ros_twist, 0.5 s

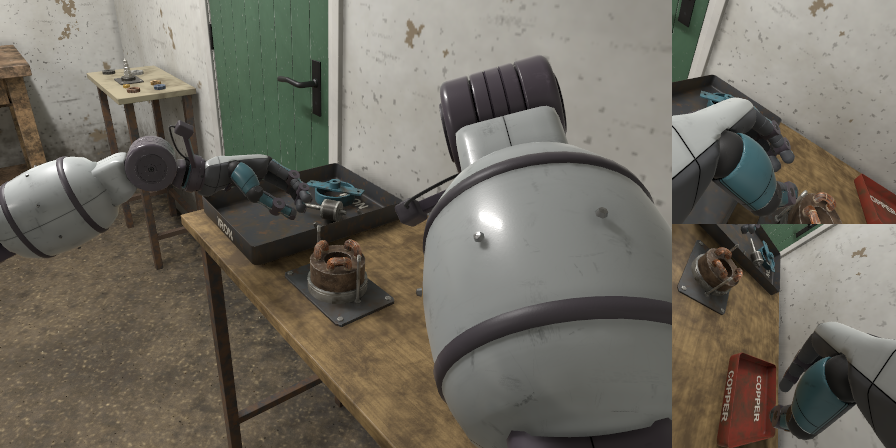R 683 -229 209, 42 -28 -87, 55 83 0, 10, tips 21 36 153, 23 79 155, 9 55 93. L 644 191 123, 39 -79 -46, -89 -45 1, 24, tips 21 -36 153, 34 -81 154, 9 -80 154. Camera 194 -507 532, 54 69 -48, 79 -61 1

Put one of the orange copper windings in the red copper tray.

right_twist: {linear: {x: 0.000, y: 0.000, z: 0.000}, angular: {x: 0.00, y: 0.00, z: 0.00}}
right_gripper: {position: 0.011}
right_thumb: {thumb_x: 0.000, thumb_y: 0.000, thumb_z: 0.000}
right_index: {index_x: 0.000, index_y: 0.000, index_z: 0.000}
right_middle: {middle_x: 0.000, middle_y: 0.000, middle_z: 0.000}
left_twist: {linear: {x: -0.045, y: -0.054, z: -0.063}, angular: {x: -0.07, y: -0.04, z: 0.00}}
left_gripper: {position: 0.024}
left_thumb: {thumb_x: 0.000, thumb_y: 0.000, thumb_z: 0.000}
left_index: {index_x: 0.000, index_y: 0.000, index_z: 0.000}
left_middle: {middle_x: 0.000, middle_y: 0.000, middle_z: 0.000}
